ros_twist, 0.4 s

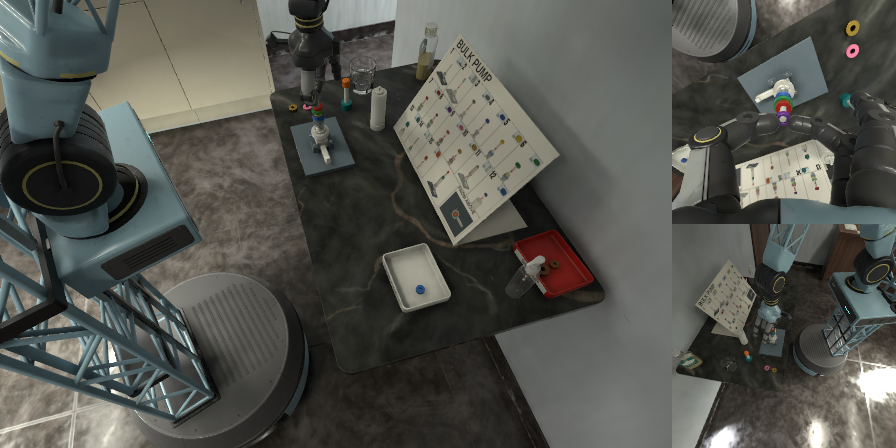R 571 152 927, -1 -1 -100, 72 69 -1, 10, tips 0 -18 158, 30 94 176, 0 15 160, -30 94 176. Camera 202 -561 1551, 27 48 -83, 84 -54 -4

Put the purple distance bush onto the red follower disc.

twist: {linear: {x: -0.002, y: 0.000, z: -0.009}, angular: {x: 0.00, y: 0.00, z: 0.00}}
gripper: {position: 0.000}
thumb: {thumb_x: 0.000, thumb_y: 0.000, thumb_z: 0.000}
index: {index_x: 0.000, index_y: 0.000, index_z: 0.000}
middle: {middle_x: 0.000, middle_y: 0.000, middle_z: 0.000}
ring: {ring_x: 0.000, ring_y: 0.000, ring_z: 0.000}
